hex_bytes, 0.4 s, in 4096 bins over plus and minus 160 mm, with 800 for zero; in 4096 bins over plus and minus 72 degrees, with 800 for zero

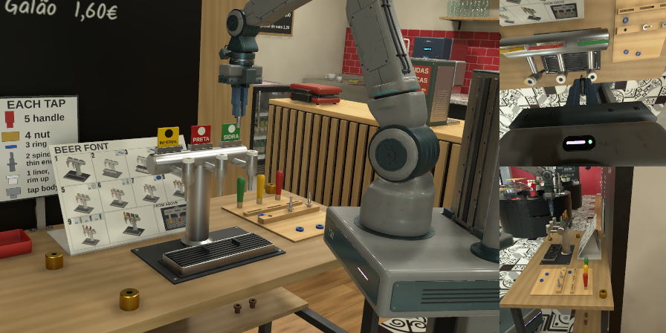R -17 192 1369, 0 100 0, 78 0 62, 10. Base. Camera 581, 1 24 97, 100 -6 0

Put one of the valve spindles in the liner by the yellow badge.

6F636B7888067F97F3FF9800800800
